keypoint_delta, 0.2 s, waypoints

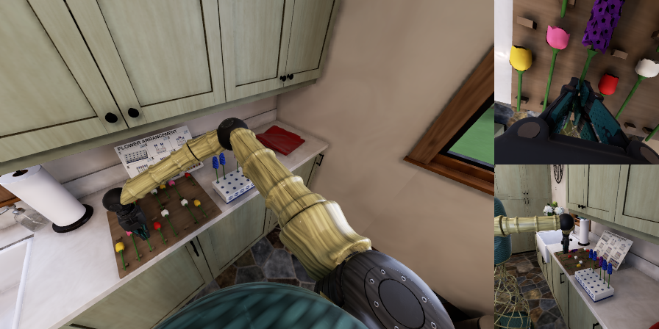R -462 712 372, 3 100 -3, 77 0 64, 5. Base. Camera 770, 0 64 77, 100 0 0

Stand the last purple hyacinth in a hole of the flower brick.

R514468484482500529475500523 B500500500
